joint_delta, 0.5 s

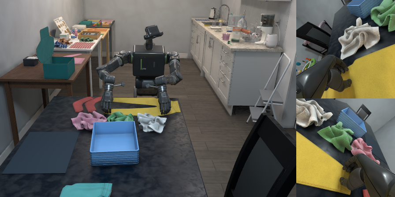R joints 92 30 -68 53 -123 62 -155, 767 -284 777, 1 0 -100, 100 -5 1, 24, tips 15 27 124, 21 66 126, 4 66 125, -12 67 122, -28 69 109. L joints 87 1 -46 43 21 -75 42, 771 85 776, 0 0 -100, -98 -21 0, 26, tips 15 -26 125, 21 -67 126, 4 -68 125, -12 -69 122, -28 -70 110. Torso joints 133. Base. Camera 2671 -64 1632, -93 2 -37, 2 100 2

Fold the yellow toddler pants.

R497499499499499496501501t500500500r500500500l500500500 L498501500502499501500502t500501500i501499500m500500500r500500500l500500500 B500500500
